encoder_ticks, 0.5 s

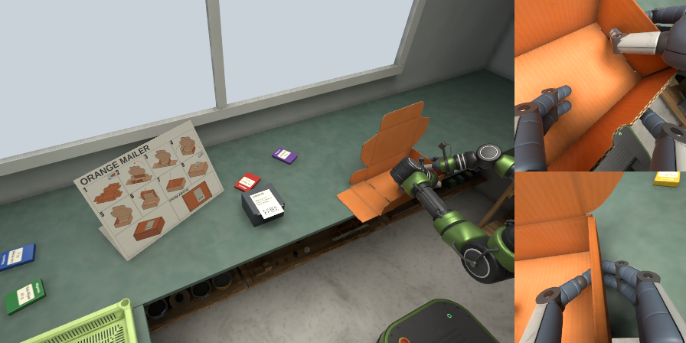R joints -4 -8 97 52 -52 55, 574 -122 832, 75 3 -66, 2 -100 -2, 4, tips 0 -12 143, 12 9 144, -12 10 144. L joints -11 1 91 60 -90 52, 492 -15 833, 34 -48 -80, -64 -75 18, 83, tips 0 51 145, 12 -49 147, -12 -49 145. Torso joints 656. Base. Camera 7 896 1685, 66 -31 -68, -43 -90 0
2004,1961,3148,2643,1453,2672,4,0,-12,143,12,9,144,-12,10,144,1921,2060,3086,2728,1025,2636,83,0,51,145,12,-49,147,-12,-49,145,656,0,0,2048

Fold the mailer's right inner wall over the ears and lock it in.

1986,1942,3110,2686,1547,2536,0,0,13,129,12,-8,136,-12,-8,136,1926,2066,3056,2748,1027,2635,81,0,49,145,12,-49,147,-12,-49,147,655,0,0,2048
